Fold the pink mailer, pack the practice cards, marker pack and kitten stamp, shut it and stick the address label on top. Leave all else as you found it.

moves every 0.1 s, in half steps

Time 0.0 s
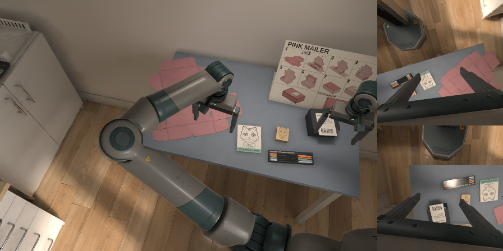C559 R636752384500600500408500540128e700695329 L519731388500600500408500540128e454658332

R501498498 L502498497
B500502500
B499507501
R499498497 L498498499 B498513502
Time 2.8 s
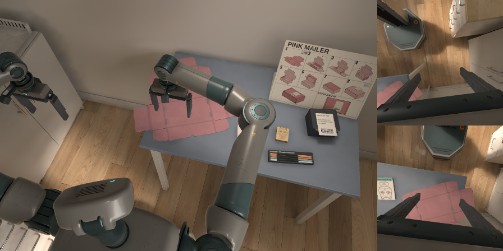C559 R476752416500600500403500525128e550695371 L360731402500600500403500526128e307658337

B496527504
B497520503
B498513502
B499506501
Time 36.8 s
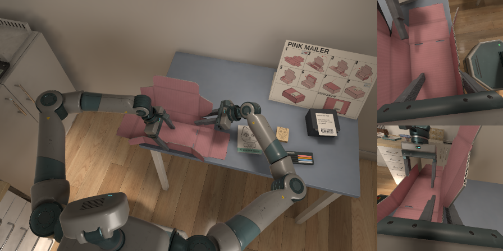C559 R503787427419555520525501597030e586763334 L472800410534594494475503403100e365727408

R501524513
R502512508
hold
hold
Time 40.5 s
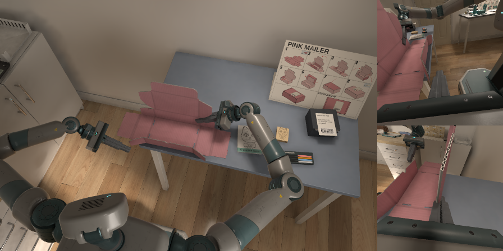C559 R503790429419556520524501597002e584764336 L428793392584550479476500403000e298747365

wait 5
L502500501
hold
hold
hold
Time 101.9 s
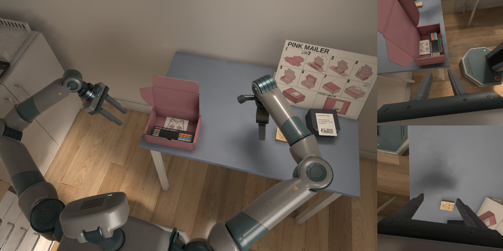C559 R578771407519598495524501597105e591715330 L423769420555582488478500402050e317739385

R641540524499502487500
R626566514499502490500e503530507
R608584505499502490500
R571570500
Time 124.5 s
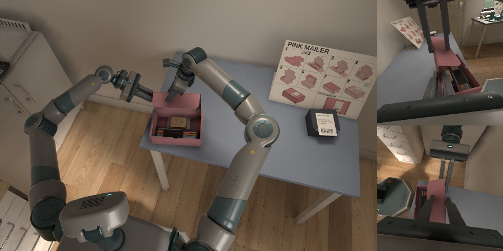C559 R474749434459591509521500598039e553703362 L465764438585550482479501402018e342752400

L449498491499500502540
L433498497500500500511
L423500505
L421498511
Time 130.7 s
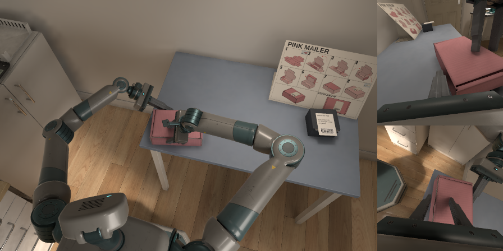C559 R472783406459587526508475596058e575716350 L474792443584550478475500403000e355767401

hold
hold
hold
R500490496 L474472522
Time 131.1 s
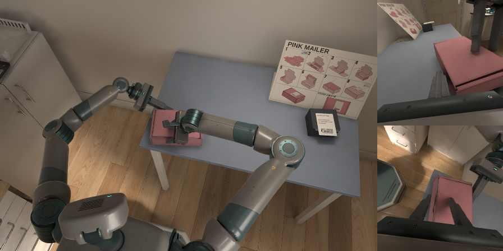C559 R472783406459587527508474596059e575716350 L474792443584550478475500403000e355767401

R509448494e496470495 L449442539501500503500
R540424493e516462472 L423416543502494511500
R574412488e543466444 L413404525504490524527e452406505
R609438482e565490425 L406398499507486533500e437392498
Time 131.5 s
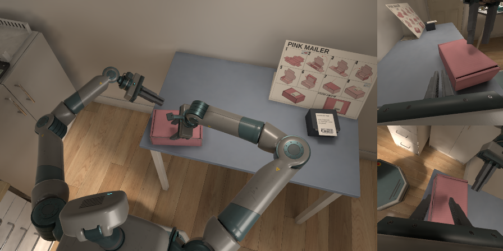C559 R479773406460588523508478597058e577711346 L462780450580556481478499403024e350759402

R629466481e573512416 L409404479507486538500e435392489
R640490483e576528411 L416418449507484538500e430400483
R643502485501500498472e570530409 L428434423506484539500
R645504486505502496500 L440450397506484539500
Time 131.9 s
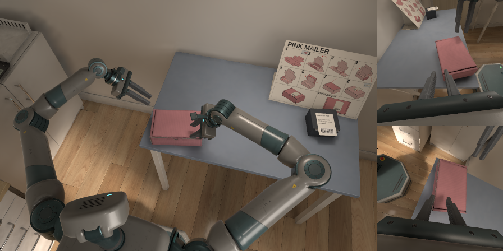C559 R501771403459588523508478597030e589714331 L449768441568573491487499401027e338742399

R645504486511504490500 L451462388507486538500
R646504487515506488500 L468476413504490527500
R647506490516506486500 L483488449
R646506491519506486500e544524402
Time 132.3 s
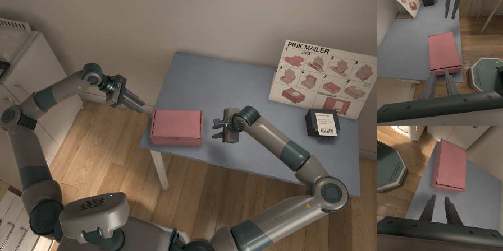C559 R524772401465588531509470595030e599718315 L444764429557582497493501400027e332733396

R646506491519508486500e537518402
R647504490519508486500
R646502487519508486500
R646502487519508486500
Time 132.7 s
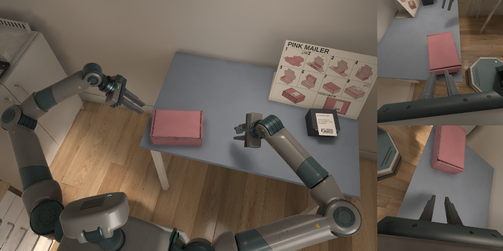C559 R548773400473587542510459591030e605722299 L444764428557582496493500400027e332733396

R647504490519508486500
R647504490516508486500
R647504490517508485500e512522422
R646502487519508486500e508518429
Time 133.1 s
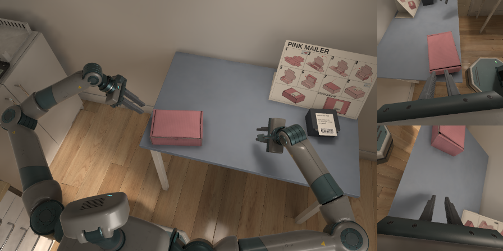C559 R569773399480584550510451587030e608727285 L444764428557582496492500400027e332733396

R646502487519508486500
R646502487519508486500
R645502489519508486500
R645502489519508486500
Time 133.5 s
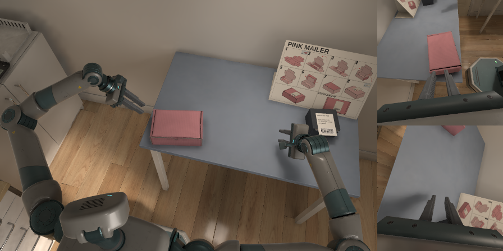C559 R595774398489579560510441580030e609730273 L444764428557582496492500400027e332732396

R645500489519508486500
R646500487519508486500
R646498487519508486500
R646500487519508486500 L497498498
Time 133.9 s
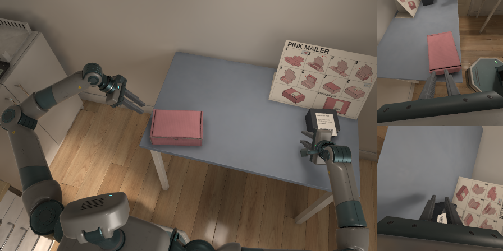C559 R619775396496573568508432573030e609733266 L444764428557582496492500400027e332732396

R646500487519508486500
R646500487519508486500
R638498489519508486500
R601498491
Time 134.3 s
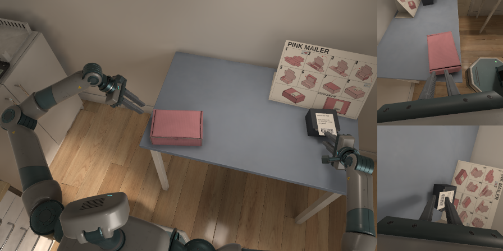C559 R642775394504566575506425566030e609734264 L444764428557582496492500400027e332732396

R556496493
hold
hold
hold
hold
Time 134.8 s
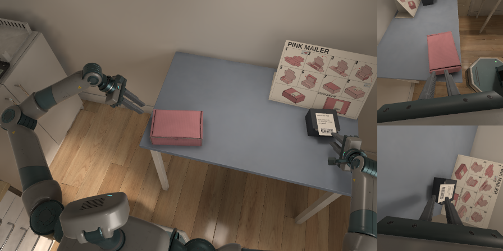C559 R647775394506564576505423564030e609735264 L444764428557582496492500400027e332732396

hold
hold
R496496500 L497498498
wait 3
R495524526e502496530 Le504502500
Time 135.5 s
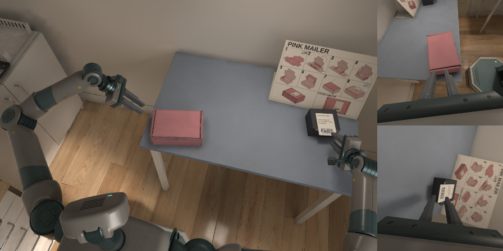C559 R647775394506564576505423564030e609735264 L444764428557582496492500400027e332732396

R495546549e503500554
R496554562e503500566
R500542552e499504557
R501520539e500502545
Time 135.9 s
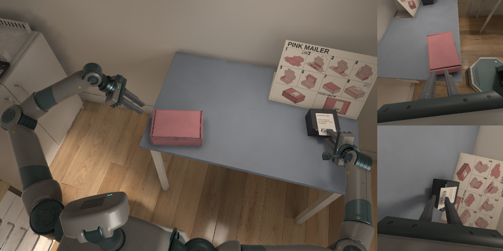C559 R646783403506565576505424564030e609735272 L444764428557582496492500400027e332733396

R499502528e499498535
R501482517
R498470511501500498470
R498468503
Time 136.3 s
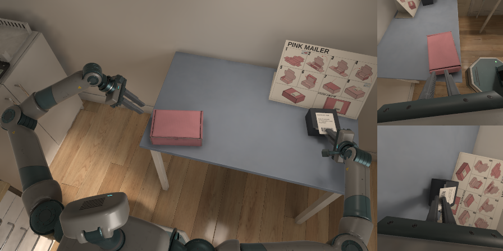C559 R647780405506564577505423564003e609734276 L444764428557582496492500400027e332733396

R498470506
R498496499
hold
hold
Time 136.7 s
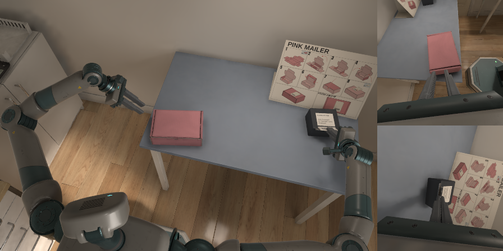C559 R647778406506564577505423564000e609733276 L444764428557582496492500400027e332733396

hold
R497484501
R497470505
R498450511
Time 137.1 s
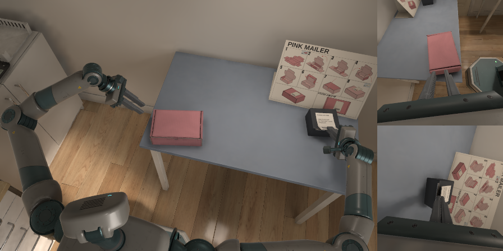C559 R647776407506564577505423564000e609733276 L444764428557582496492500400027e332733396

R499442516
R500438526
R498432532
R494412527
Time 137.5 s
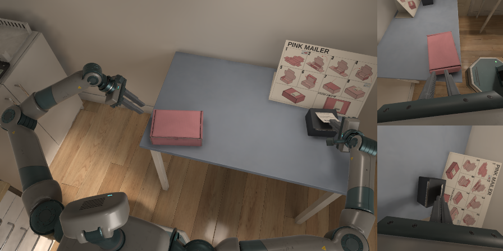C559 R647767411506564576505423564000e609731281 L444764428557582496492500400027e332733396

R485392516498500499500
R450398508e497464512
R411422505497500501500 L497498498
R381456504
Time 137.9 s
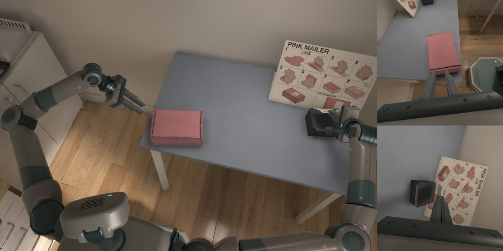C559 R639752413506565576505424565000e608726283 L444764428557582496492500400027e332733396

R365480506
R358494506
R355500504497498501500
R354500506e498490506
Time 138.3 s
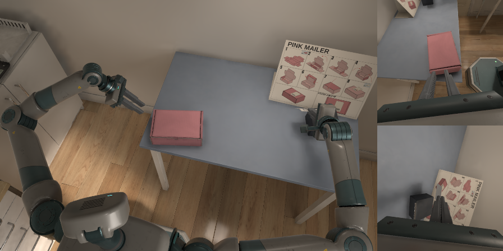C559 R617751414506566575505425566000e608725280 L444764428557582496492500400027e332733396

R352502505e497486515
R354504506
R354504506497498501500
R355504504
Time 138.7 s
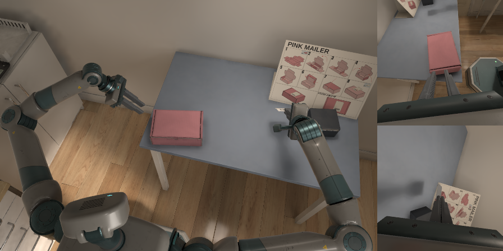C559 R593752415506567574505425566000e608723282 L444764428557582496492500400027e332733396

R355504504
R355504504497498501500e489476557
R356504505e486472567
R355504507e481466574
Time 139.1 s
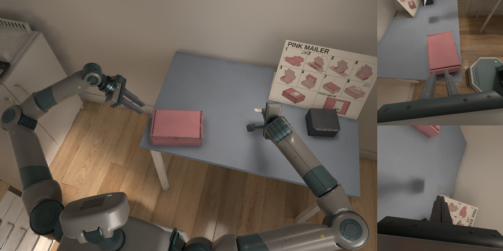C559 R570753416505568574504426567000e606720290 L444764428557582496492500400027e332733396

R355504507
R355504504497500501500
R355502504
R355504504497498501500
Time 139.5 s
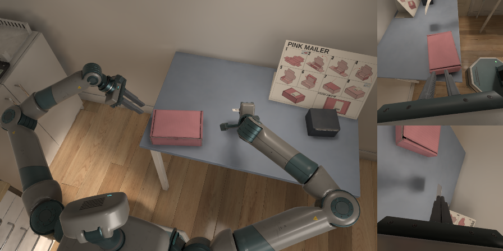C559 R547754417505568573505427568000e602715304 L444764428557582496492500400027e332733396

R356504505e450464608
R356504505497498501500e443462611
R356504505e434462614
R355504504497498501500e427464614
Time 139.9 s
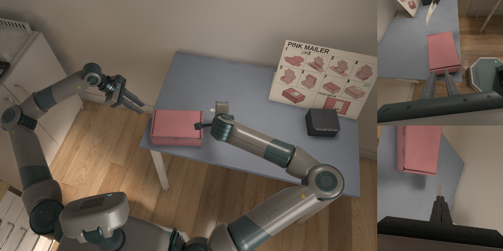C559 R524755418505569572504428569000e594709321 L444764428557582496492500400027e332733396

R356504505e417468615
R356504505e408470614
R356504505e400472612
R355504504497498501500e390474608
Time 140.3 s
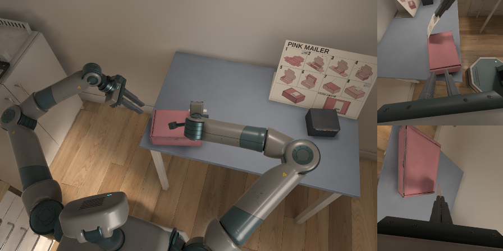C559 R501756420505570571504429570000e580703340 L444764428557582496492500400027e332733396

R363504502e391476596
R402502501
R446500499
hold
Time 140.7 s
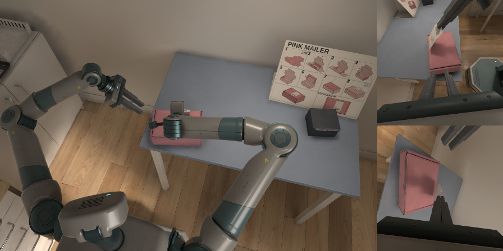C559 R486757420504571570504429571000e566700352 L443764428557582496492500400027e332733396

hold
hold
hold
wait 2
R504500498
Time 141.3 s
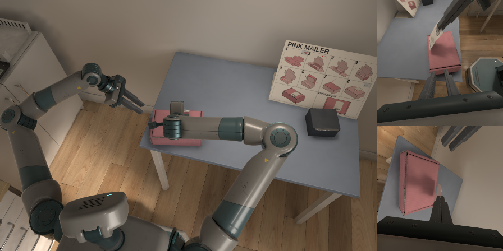C559 R486757420504571571504429571000e565700352 L443764428557582496492500400027e332733396

hold
hold
hold
hold
R500524496500502500500
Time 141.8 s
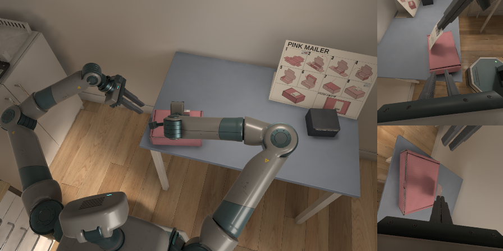C559 R486757420504571571503429571000e565700352 L443764428557582496492500400027e332733396

R500548493 L508500498
R499560480 L543508496501500503500
R497554467 L583518494501500506500
R497550460 L615524491502498508500e598488547
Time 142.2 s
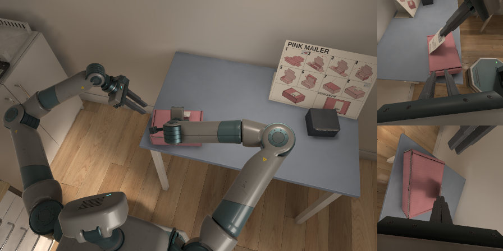C559 R486765418504571570504430571000e565705354 L449765428556582496492500400027e336733398

R499548461 L629528488502498508500
R500550467 L633528488502498508500
R497550475 L633528488502498508500
R499548483e498530511 L632528490502498508500
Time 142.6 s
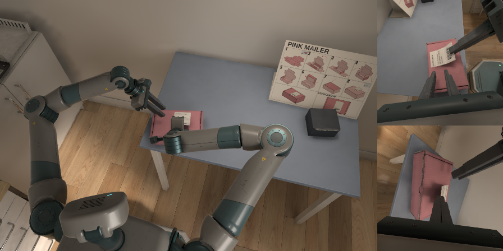C559 R486773413504571571504429571000e565710356 L469770427552585496493500400027e355731406

R499542487 L625532490
R500526493 L591538492
L551544495502500501500
L518540497
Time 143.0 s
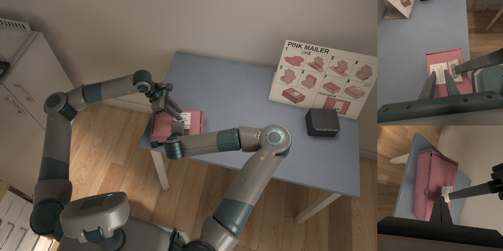C559 R486777411504570571504429570000e565712357 L486776426549587497494500400027e371732409

L504532498
L498526499
L498524499
L498520499
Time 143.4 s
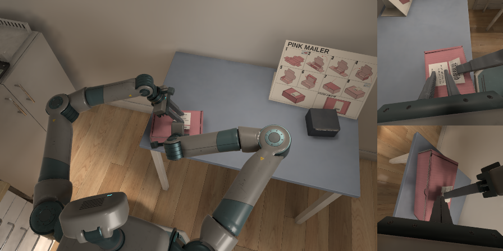C559 R486778411504570572504428570000e565713357 L486780426550587497494500400027e371735409

L500518500
R499506497 L500520500
hold
hold
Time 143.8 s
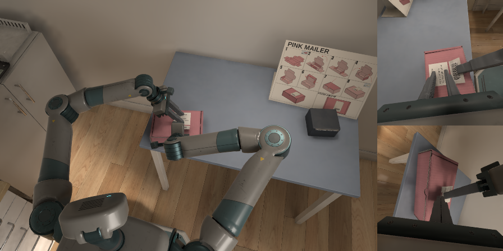C559 R486778411504570572504428569000e565713357 L486780426551586497493500400027e371735409

R501500503496500500520
R500496507
R501494510
R500490500
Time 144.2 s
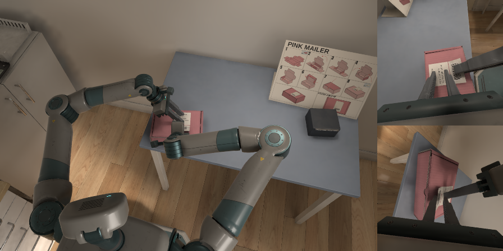C559 R486777412505571571504429571020e565712357 L486780426551586497493500400027e371735409

R498490466500500500500
R497482431499500502500 L499516497
R498450432487498506500 L499498497
R508422462474496512540e539438447 L498480492
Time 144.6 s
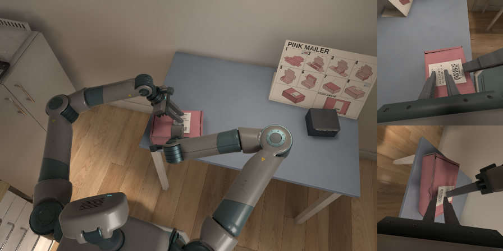C559 R485775405504572569505430572020e566710356 L486780426551586496494500400027e371735409

R529408495463494517540 L498476473
R555410511459492519540 L497478453502500501500
R579430517460490522521 L496498455
R599452523459490523500 L498516470
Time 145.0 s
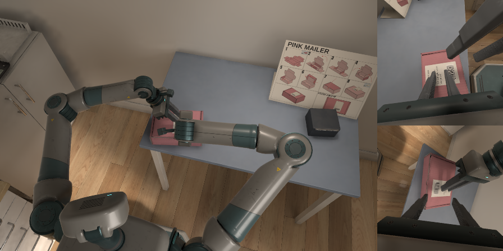C559 R492762405495585553507448585080e576703343 L486778421550587497494501400027e370733409

R609470527459490523500 L500528488
R615480529458490521500 L499530497
R616482527458490521500 L498522499
R611484524462492518500 L498518499
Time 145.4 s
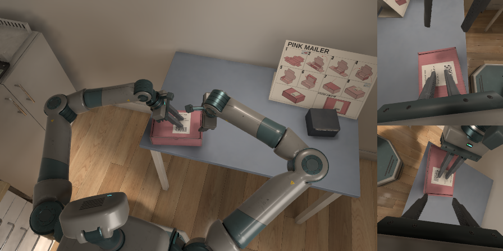C559 R510757410482593530507470595080e586708334 L486780419550586497494500400027e369735409

R579488517472494513500 L498500496
R544494509 L498482492
L497478472e503476499
Re497494501 L495480452e497480501
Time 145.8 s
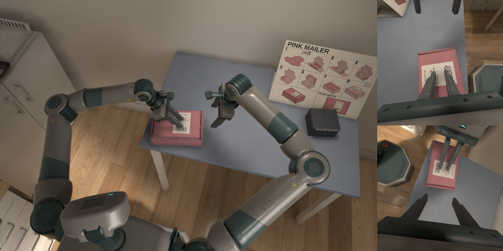C559 R521757413475595518506483598080e587711333 L486779418550587497494500400027e369734409

R498494496500500500500 L496498455
L497514472
L498528489
L498530496
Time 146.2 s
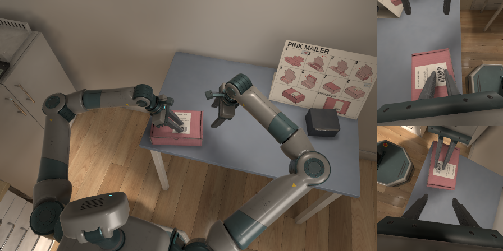C559 R521756412475595518506483598080e587710333 L486780413550587497494500400027e368733409

L498524499
hold
hold
hold
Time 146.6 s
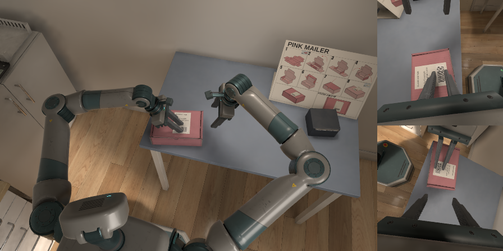C559 R521756412475595518506483598080e587710333 L486780413551586497494500400027e368734409

hold
hold
R499500502
hold
hold
R499500502
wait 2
L496482500
